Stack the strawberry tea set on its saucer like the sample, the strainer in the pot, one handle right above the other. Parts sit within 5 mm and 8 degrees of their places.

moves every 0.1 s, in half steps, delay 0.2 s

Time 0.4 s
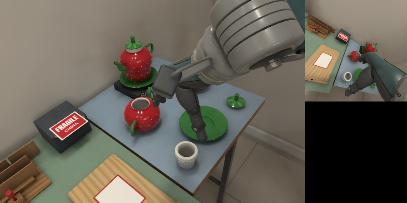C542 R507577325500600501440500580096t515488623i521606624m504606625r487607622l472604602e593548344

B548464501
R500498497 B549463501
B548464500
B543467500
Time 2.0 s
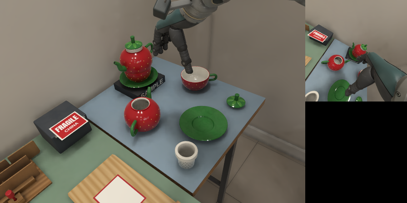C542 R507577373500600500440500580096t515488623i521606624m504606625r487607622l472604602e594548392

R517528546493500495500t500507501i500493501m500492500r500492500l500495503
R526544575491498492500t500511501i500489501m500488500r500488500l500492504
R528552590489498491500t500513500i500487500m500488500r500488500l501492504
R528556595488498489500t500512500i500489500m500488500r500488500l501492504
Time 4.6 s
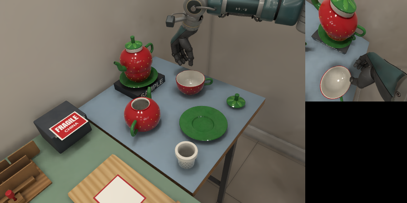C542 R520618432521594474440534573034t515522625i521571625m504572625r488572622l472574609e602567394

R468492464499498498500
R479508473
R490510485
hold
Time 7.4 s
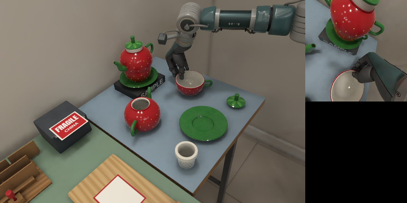C542 R515627424521594472444535575000t515541624i523553626m504554625r487549622l473550610e598571393

R522474438499538498500r501497499
R523480435499540498500
R523484435499540498500
R523486435499540498500
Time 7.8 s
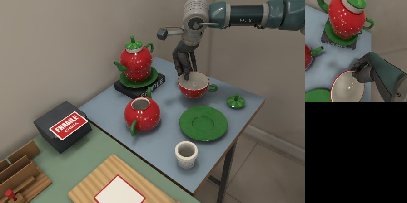C542 R519621412513594468465535587000t515540624i524552626m504553625r488548621l473549610e604568394

R524490434499540498500
R524492431499540498500
R524496431499540498500
R523500432499538498500
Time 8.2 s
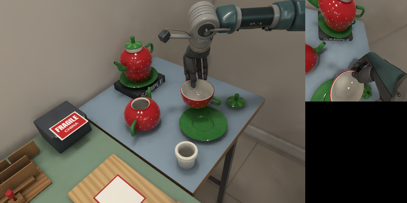C542 R524618399503594466491534593000t515540624i524552626m504553625r488547621l473549610e608568394

R519508440499532498500
R516512451499522498500
R510510472499512498500t503523490i496485493m500493497
R504504489
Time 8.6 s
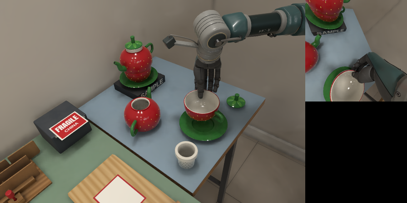C542 R528619387495594466515534593000t515540624i524552626m504553625r488547621l473549610e609570394

hold
hold
R504510499494500505500
R509522498488500508500
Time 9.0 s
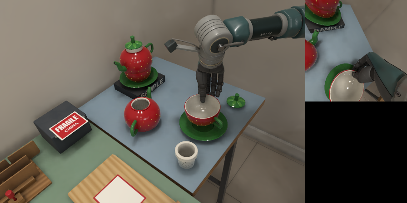C542 R529620385494594466518534592000t515540624i521553626m503553625r488547621l473549610e609571394

R509528498
R502524499497500503500
R499518498
R499512498t502518493i499489495m501495498
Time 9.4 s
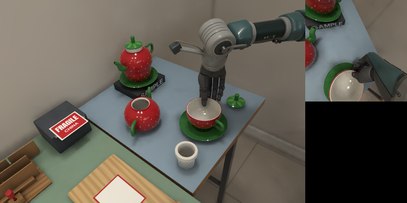C542 R530625384491592461517540590000t515540624i521553626m503553625r488547621l473549610e613573394

R500506497t501506498i499496498m500498499
R500504497t500499500i500501500m500501500r500501500
Rt500499500i500501500m500501500r500502500l500502500
Rt500499500i500502500m500502500r500503500l500503500
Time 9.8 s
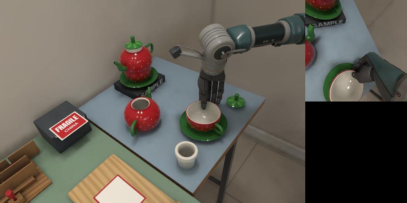C542 R530627385491592461517540590000t515539624i521553625m503553625r488547621l473549610e613575393

Rt500499500i500503500m500503500r500503500l500504500
Rt500495500i500507500m500506500r500507500l500506500
Rt501493499i500507500m500507500r500507500l501509500
Rt500496500r500508500l500510500
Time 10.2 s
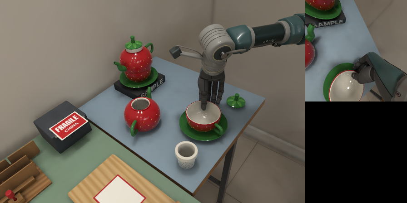C542 R530628385491592461517540590005t515536625i521556625m504556625r488550621l473552610e613575393

R499498496t500499500i500501500m500501500r499507501l500506500
R481490493503494500500t500496500i500505500m500505500r499510501l499509500
R455480491508486501500t500490500i500510500m500510500r500513500l500511500
R437468489514476501500t500485500i500515500m500514500r500516500l500512500
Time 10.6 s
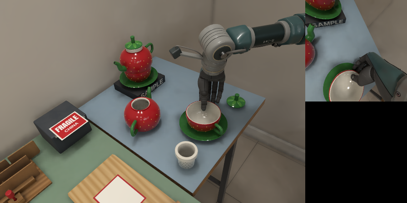C542 R530628384491592461516540590015t515532624i521562625m504561625r488560621l473563610e613575393

R427460487518470503500t500498500i500503500m500504500r500501500l500501500
R426454485520466504500t500499500i499500500m501501500r500501500l500502499
R427452487521466503500t500495500i500504500m501505500r500505500l500507499
R429452485521466503500t500488500i500512500m500512500r500512500l501511500
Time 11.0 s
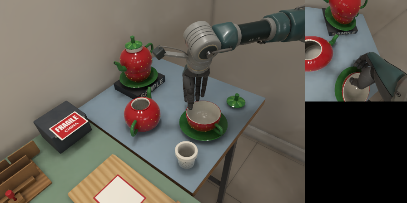C542 R517621383496595469499531595036t515522624i521573625m504572625r487571622l472572610e602572393

R426454485520466504500i500510500r500511500
R426458485520466504500r500506500l500504500
R426462485520466504500l499503500
R422472486520466504500
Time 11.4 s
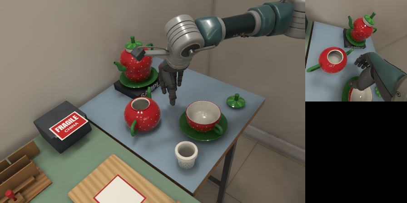C542 R502612381500598483475517595056t515512624i521582626m504583625r487583622l473583609e589565391

R422486486520466504500l500502500
R433506487517472501500
R450526488513480502500
R471526494507490502500
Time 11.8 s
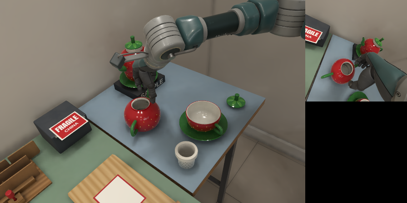C542 R486607379501600497452503588058t515510624i521583626m504584625r487584622l472586609e578560387

Re493518495
hold
hold
hold
